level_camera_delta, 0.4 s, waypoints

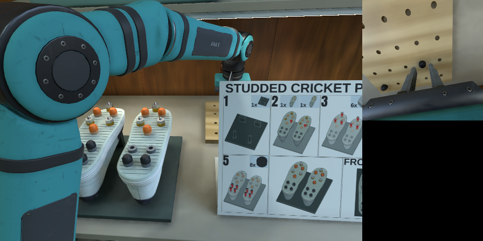R 154 425 725, 1 99 14, -100 0 9, 31. Base. Camera 478, -3 55 83, 100 5 0

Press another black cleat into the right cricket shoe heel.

R500523503485500502500 B500500500
